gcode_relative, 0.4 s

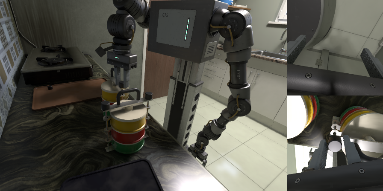R 499 37 1045, 0 0 -100, 16 -99 0, 32. L 72 274 424, 9 0 -100, 21 98 2, 110. Base. Camera 844 479 1287, -65 -60 -47, -70 71 6

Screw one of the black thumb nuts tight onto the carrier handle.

T1 G91 G1 X0.0 Y0.0 Z0.0 A-0.1 B0.1 C47.8 S32.0
